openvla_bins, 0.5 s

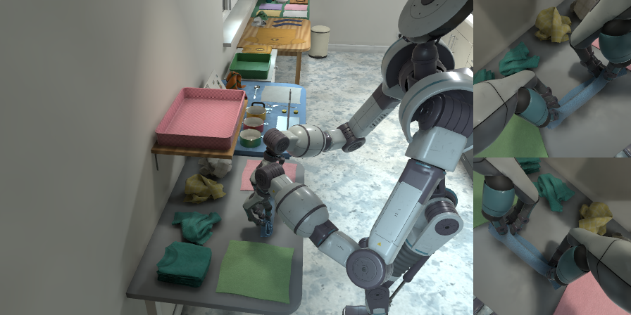R 140 159 1724, 39 79 47, -92 35 18, 1, tips 21 44 154, 26 67 155, 6 65 154. L 111 247 1598, 40 79 46, 87 -16 -47, 0, tips 24 -46 153, 35 -64 155, 5 -62 153. Base. Camera 1892, -1 -83 -56

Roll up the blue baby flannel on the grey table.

109 134 136 123 149 97 0 128 128 128 128 128 128 128 128 128 108 134 136 123 148 98 0 128 127 128 128 127 128 128 128 128 128 128 128
